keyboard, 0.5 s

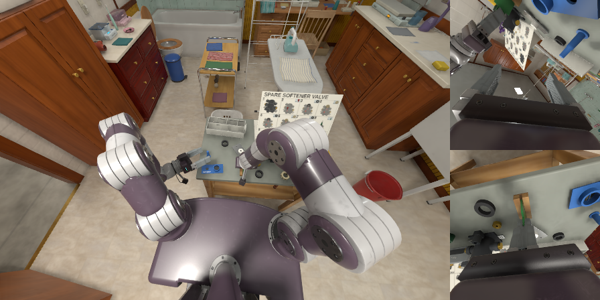R 100 704 349, 3 94 35, -100 0 7, 3. L -105 642 377, 85 7 52, -49 43 75, 94. Base. Camera 773, 0 85 53, 100 0 0

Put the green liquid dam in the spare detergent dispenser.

R> a14 r52 w50 e1 x3
